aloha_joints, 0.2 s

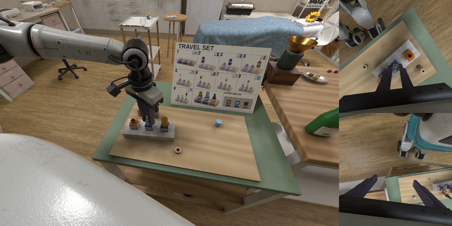R joints -8 136 44 118 -36 90 -130, 298 -224 348, 0 0 -100, 0 100 0, 128. L joints 109 59 -114 118 -85 79 -134, 396 259 97, 0 0 -100, 20 98 0, 25. Torso joints 319. Base. Head 27 48. Camera 140 36 506, 60 30 -74, 45 -89 0
[1.898, 1.027, -1.985, 2.068, -1.484, 1.373, -2.347, 0.20, -0.136, 2.376, 0.761, 2.062, -0.632, 1.564, -2.269, 1.00, 0.319, 0.000, 0.000, 0.000, 0.471, 0.839]

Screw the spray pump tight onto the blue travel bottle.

[1.907, 1.019, -2.000, 2.065, -1.481, 1.368, -2.752, 0.28, -0.137, 2.376, 0.761, 2.061, -0.632, 1.564, -2.270, 1.00, 0.319, 0.000, 0.000, 0.000, 0.470, 0.839]
